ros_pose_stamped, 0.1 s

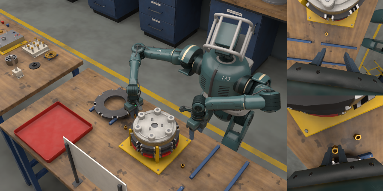R 397 -357 51, -1 -1 -100, 99 -15 -1, 18. L 421 91 232, 0 1 -100, -100 9 0, 58. Base. Camera 1380 627 1490, -54 -50 -68, -65 76 -3
right_pose: {position: {x: 0.3969, y: -0.3572, z: 0.0512}, orientation: {x: 0.757, y: 0.653, z: -0.005, w: 0.000}}
right_gripper: {position: 0.0182}
left_pose: {position: {x: 0.4206, y: 0.0908, z: 0.2318}, orientation: {x: -0.676, y: 0.737, z: 0.002, w: 0.005}}
left_gripper: {position: 0.0582}
base: {forward: 0.0000, left: 0.0000, turn_left: 0.000}

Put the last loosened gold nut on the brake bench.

right_pose: {position: {x: 0.3969, y: -0.3572, z: 0.0212}, orientation: {x: 0.756, y: 0.655, z: -0.003, w: 0.002}}
right_gripper: {position: 0.0002}
left_pose: {position: {x: 0.4205, y: 0.0909, z: 0.2321}, orientation: {x: -0.676, y: 0.737, z: 0.002, w: 0.005}}
base: {forward: -0.0001, left: 0.0000, turn_left: 0.000}
